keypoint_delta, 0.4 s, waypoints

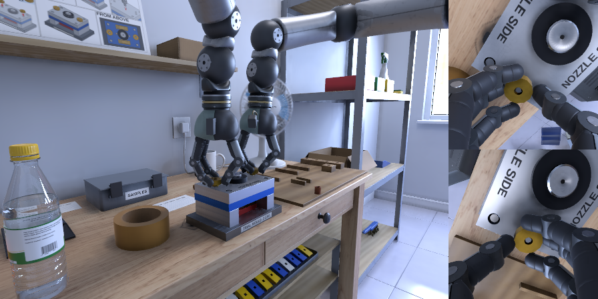R 75 144 635, -8 100 -2, -97 -7 22, 26, tips 0 -17 143, 23 7 142, 0 27 147, -23 8 142. L -18 144 539, -2 100 6, 97 3 -22, 27, tips 0 18 145, 23 -9 143, 0 -26 148, -23 -9 143. Base. Camera 1017, 0 15 99, 100 2 0

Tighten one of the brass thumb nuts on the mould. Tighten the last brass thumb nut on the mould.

R500500500511500497487499503t500490502i500518504m500503500r500517505 L500500500512500497487499503t500509500i500482502m500497499r500485503 B500500500
